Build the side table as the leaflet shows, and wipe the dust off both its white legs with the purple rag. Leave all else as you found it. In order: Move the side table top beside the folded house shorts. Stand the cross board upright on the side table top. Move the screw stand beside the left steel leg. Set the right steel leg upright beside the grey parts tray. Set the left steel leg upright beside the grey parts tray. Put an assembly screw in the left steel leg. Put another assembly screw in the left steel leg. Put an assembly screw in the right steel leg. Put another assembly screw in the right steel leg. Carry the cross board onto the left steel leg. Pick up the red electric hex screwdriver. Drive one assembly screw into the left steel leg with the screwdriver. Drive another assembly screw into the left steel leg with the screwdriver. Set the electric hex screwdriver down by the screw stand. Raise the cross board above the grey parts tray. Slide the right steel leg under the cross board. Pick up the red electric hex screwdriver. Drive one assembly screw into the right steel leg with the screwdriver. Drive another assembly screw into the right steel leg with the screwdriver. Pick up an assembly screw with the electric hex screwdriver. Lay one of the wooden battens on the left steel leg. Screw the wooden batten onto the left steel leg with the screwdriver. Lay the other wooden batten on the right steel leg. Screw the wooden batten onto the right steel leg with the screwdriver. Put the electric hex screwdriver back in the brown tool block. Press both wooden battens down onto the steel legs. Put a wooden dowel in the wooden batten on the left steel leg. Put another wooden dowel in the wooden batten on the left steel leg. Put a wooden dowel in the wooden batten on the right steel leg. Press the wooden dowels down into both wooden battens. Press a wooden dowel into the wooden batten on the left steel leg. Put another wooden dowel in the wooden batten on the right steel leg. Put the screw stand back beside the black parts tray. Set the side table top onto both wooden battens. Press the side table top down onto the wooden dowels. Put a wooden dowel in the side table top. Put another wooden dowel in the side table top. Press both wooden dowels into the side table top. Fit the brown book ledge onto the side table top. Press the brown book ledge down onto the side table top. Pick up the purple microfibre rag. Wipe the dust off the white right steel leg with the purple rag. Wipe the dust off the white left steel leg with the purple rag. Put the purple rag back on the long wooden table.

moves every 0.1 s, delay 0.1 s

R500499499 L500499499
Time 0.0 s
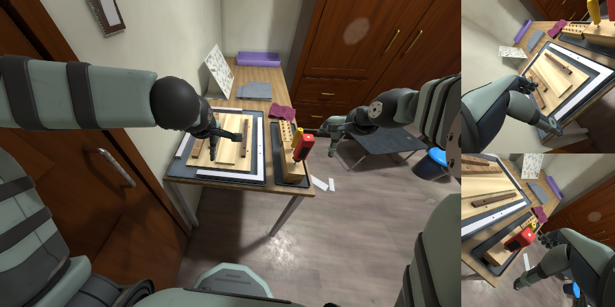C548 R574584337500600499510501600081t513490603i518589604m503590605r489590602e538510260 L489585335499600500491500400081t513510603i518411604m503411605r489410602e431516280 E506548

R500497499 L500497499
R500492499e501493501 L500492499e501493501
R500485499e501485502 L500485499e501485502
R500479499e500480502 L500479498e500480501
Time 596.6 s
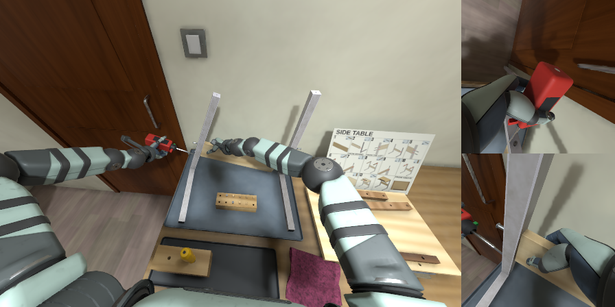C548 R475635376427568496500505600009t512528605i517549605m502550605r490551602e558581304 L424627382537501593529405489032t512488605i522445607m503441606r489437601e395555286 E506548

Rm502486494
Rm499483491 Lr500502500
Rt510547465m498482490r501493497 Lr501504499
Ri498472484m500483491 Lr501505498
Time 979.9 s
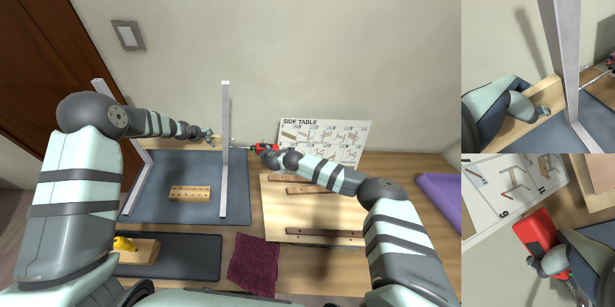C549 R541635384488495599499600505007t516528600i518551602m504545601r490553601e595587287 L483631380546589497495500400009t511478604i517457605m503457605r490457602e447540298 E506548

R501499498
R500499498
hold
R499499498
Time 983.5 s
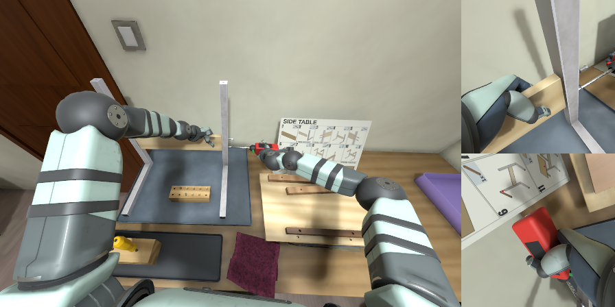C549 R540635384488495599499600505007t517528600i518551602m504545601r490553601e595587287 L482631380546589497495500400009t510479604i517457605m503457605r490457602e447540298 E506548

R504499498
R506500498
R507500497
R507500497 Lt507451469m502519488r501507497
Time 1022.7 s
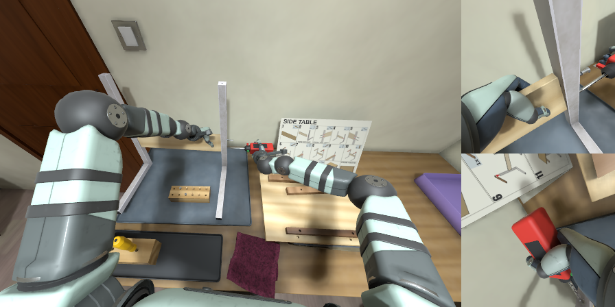C549 R534634384489485598503599515006t516528600i518550602m503543601r490551601e591588289 L482630380545589496495499400009t509478604i517456605m503457605r489456603e448540298 E506548

hold
hold
hold
hold
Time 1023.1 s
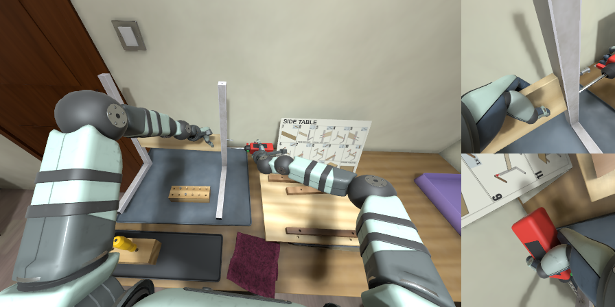C549 R534634384488486598503599515006t516528600i518550602m503543601r490551601e591588289 L482630380545589497495499400009t509478604i517457605m503457605r489457603e448539298 E506548

hold
R494499498
hold
hold
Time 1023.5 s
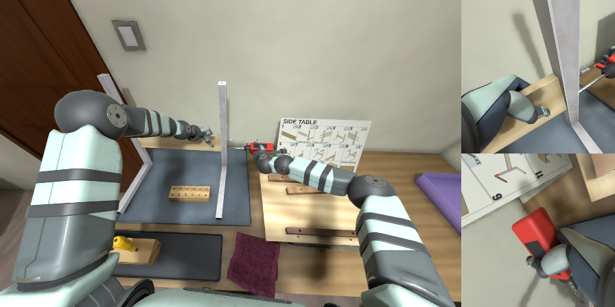C549 R534634385488486598503599514006t516528600i518550602m503544601r490551601e591588289 L482630380545589497495499400009t509478604i517457605m503457605r489456603e448539298 E506548

hold
R494500497
R493500497
hold
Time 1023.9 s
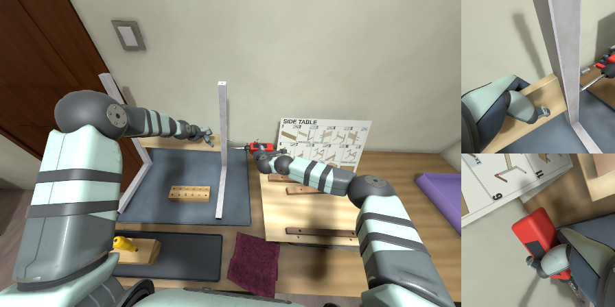C549 R534634384488485598503599515006t516528600i518550602m503543601r490551601e591588289 L482630380545589497495499400009t509478604i517457605m503457605r489456603e448539298 E506548

hold
Lt511451469m501520486r502509496
hold
R492500497t504535480m501494497r500497500
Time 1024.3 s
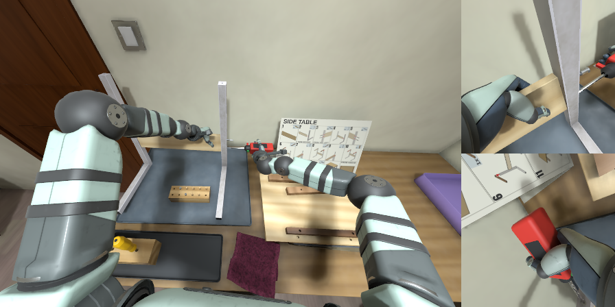C549 R534634385489484598502599516006t516527600i518550602m503543601r490551601e591588289 L482630380545589497495499400009t509478604i517456605m504457605r489456603e448540298 E506548

hold
hold
Rm500496498r500495499
R492499497
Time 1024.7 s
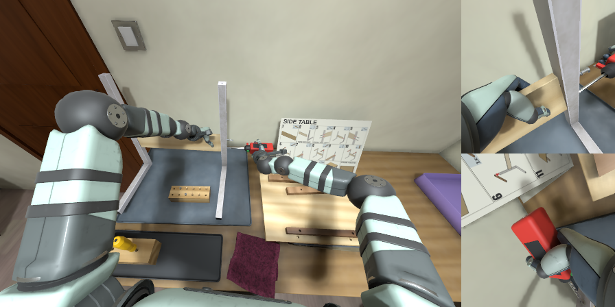C549 R534634385489485598502599516006t517527600i518550602m504543601r490551602e591588289 L482630380545589497495499400009t509478604i517456605m504457605r489457603e448540298 E506548

hold
hold
hold
hold
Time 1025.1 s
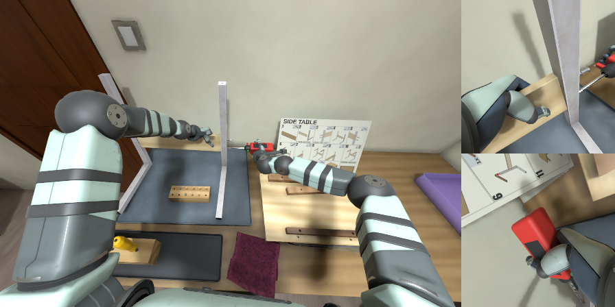C549 R534634385488485598503599515006t517527600i518550602m504543601r490551602e591588289 L482630380545589497495499400009t509478604i517456605m504457605r489457603e448540298 E506548

hold
hold
hold
Rr501494498
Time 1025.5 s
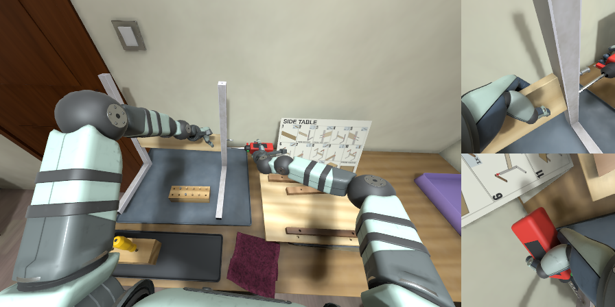C549 R534634385488485598503599515006t517527600i518550602m504543601r490551602e591588289 L482630380545589497495499400009t509478604i517456605m504457605r489457603e448540298 E506548

hold
R491500497
hold
L510498495t512451469r502510495
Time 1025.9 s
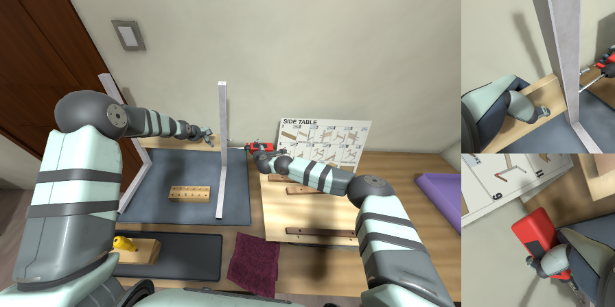C549 R534634385489485598503599515006t517527600i518550602m504543601r490551601e591588289 L482630380545589497495499400009t509478604i517456605m504457605r489457603e448540298 E506548

hold
hold
hold
hold
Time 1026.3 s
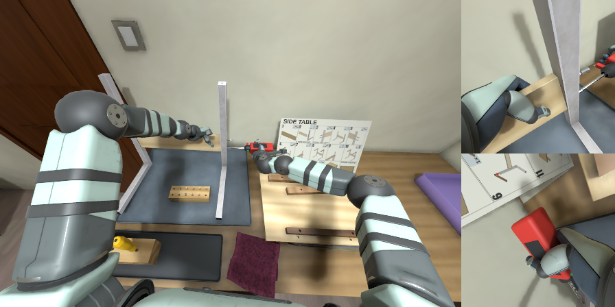C549 R534634385488485598503599515006t517528600i518550602m504543601r490551601e591588289 L482630380545589497495499400009t509478604i517456605m504457605r489457603e448540298 E506548

R491499496
hold
hold
hold
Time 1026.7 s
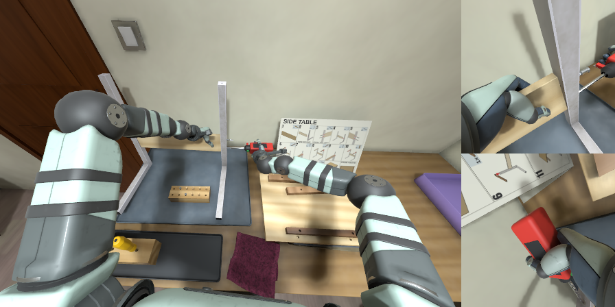C549 R534634385489485598503599515006t517527600i518550602m504543601r490551601e591588289 L482630380545589497495499400009t509478604i517456605m504457605r489457603e448539298 E506548

hold
hold
hold
hold
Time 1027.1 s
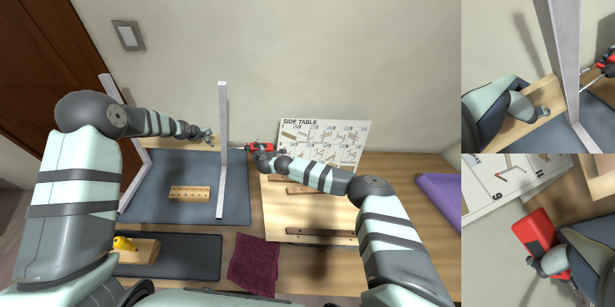C549 R534634385489485598503599515006t517527600i518550602m504543601r490551601e591588289 L482630380545589497495499400009t509478604i517456605m504457605r489457603e448539298 E506548

hold
hold
hold
hold
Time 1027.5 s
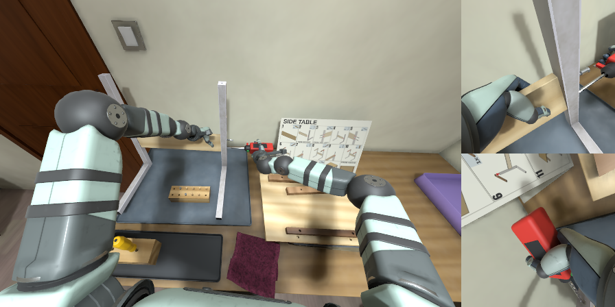C549 R534634385489485598503599515006t517527600i518550602m504543601r490551601e591588289 L482630380545589497495499400009t509478604i517456605m504457605r489457603e448540298 E506548

hold
hold
hold
Lt511451469r503511494
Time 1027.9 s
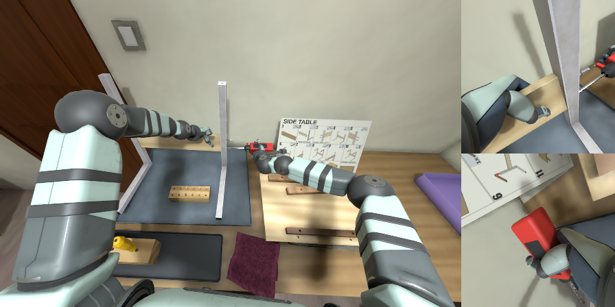C549 R534634385489485598503599515006t517527600i518550602m504543601r490551601e591588289 L482630380545589497495499400009t509478604i517456605m504457605r489457603e448539298 E506548

hold
hold
Lr501510494
hold
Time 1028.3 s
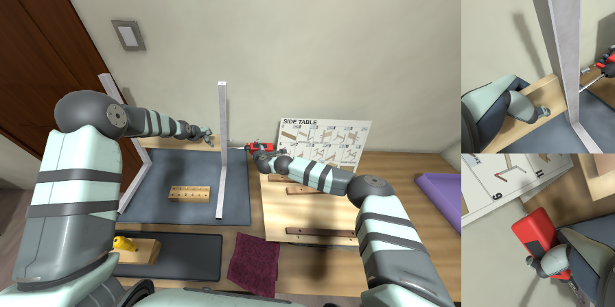C549 R534634385489485598503599515006t517527600i518550602m504543601r490551601e591588289 L482630380545589497495499400009t509478604i517456605m504457605r490457603e448539298 E506548

hold
hold
hold
hold
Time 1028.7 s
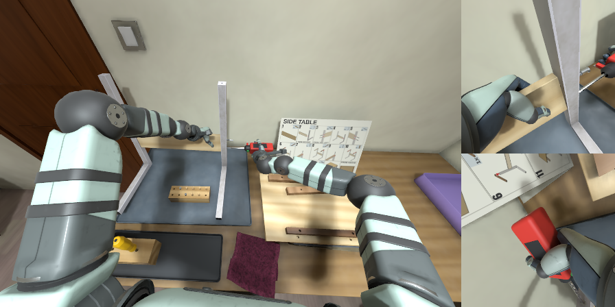C549 R534634385489485598503599515006t517527600i518550602m504543601r490551601e591588289 L482630380545589497495499400009t509478604i517457605m504457605r489457602e448539298 E506548

hold
hold
hold
hold
